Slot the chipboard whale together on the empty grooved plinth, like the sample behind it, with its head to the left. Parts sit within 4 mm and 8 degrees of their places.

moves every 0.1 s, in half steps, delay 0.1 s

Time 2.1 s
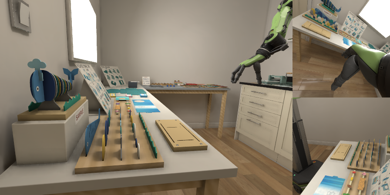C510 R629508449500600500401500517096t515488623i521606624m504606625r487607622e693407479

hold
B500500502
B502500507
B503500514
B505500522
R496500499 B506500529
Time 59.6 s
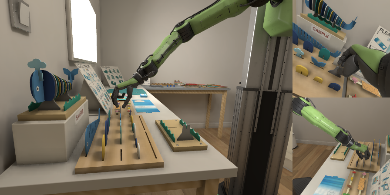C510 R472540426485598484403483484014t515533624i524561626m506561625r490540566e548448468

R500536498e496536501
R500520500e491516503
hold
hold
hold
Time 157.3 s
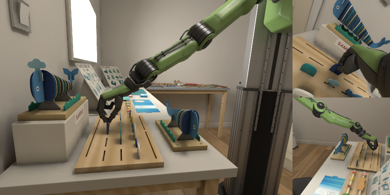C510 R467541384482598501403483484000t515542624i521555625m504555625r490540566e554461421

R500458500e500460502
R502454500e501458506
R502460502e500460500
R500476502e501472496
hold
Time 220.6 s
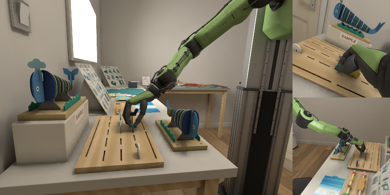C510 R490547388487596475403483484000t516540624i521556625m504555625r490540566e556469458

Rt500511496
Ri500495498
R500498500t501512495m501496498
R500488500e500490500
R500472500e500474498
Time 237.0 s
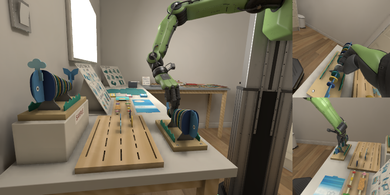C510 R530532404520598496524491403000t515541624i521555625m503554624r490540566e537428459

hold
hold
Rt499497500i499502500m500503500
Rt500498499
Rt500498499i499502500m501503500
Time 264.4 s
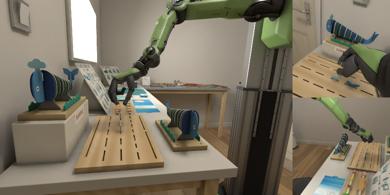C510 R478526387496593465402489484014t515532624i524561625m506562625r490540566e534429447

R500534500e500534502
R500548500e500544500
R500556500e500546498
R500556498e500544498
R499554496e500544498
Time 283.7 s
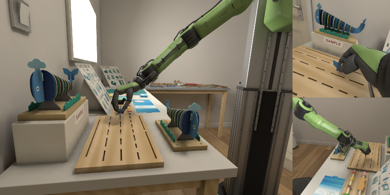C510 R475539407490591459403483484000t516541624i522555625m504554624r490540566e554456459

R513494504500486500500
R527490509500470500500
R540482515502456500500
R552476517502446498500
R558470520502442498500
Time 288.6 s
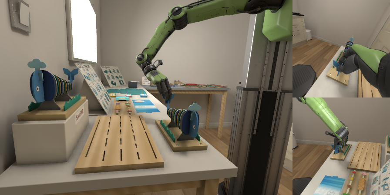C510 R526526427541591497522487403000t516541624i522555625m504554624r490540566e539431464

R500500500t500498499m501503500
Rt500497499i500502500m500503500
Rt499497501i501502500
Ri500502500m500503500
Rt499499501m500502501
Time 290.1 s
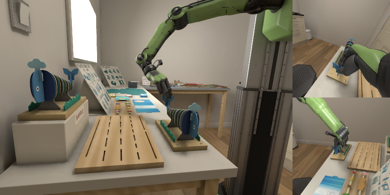C510 R526526427541591497522487403009t514536624i521559625m504560625r490540566e539431464

hold
hold
hold
hold
R500492500e500492500
R500476500e500478500
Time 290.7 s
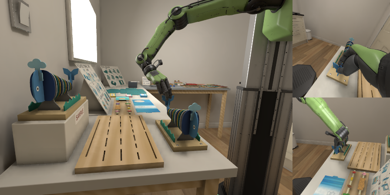C510 R526526427541591497522487403009t514536624i521559625m504560625r490540566e539431464

R502460500e500462500
R502448500e500454498
R504442501e498452498
R502446500500500502500e498454498
R502450500e500454500
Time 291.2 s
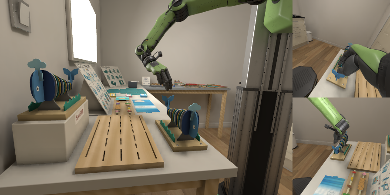C510 R526514427542591497523486404009t514536624i521559625m504560625r490540566e539421464

R504456501e500456502
R504470501e501462504
hold
hold
hold
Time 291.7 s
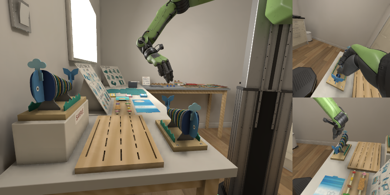C510 R526507427541591497523486404009t514536624i521559625m504560625r490540566e539411465

hold
hold
R483502479500514502500t501492500i503506501m502505500
R467506456499528504500t501484500i503515501m503513500
R456510446499536506500t501484500i502514500m502514500
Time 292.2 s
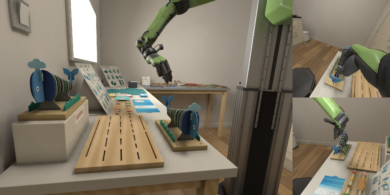C510 R523507424539592494516487402016t514532624i523563625m505563625r490540566e539412465

R454512448499538506500m501509500
R463508457499530506500
R476504472499520504500
R488502486
R495502495500504502500
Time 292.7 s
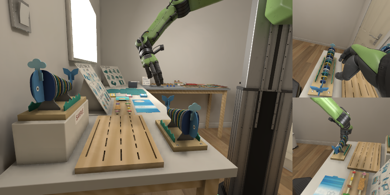C510 R514509413533593484491486401041t515519624i524575625m506575625r490540566e541416465

R498500498
hold
hold
hold
hold
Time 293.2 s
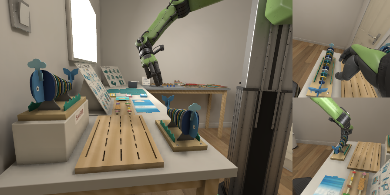C510 R514510412533593484491486401041t515518624i524575625m506575625r490540566e541416465

hold
hold
hold
hold
hold
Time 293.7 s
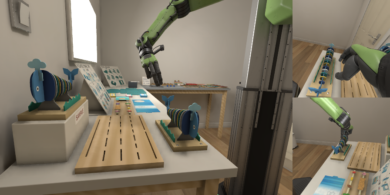C510 R514509412533593484491486401041t515518624i524575625m506575625r490540566e541416465

done
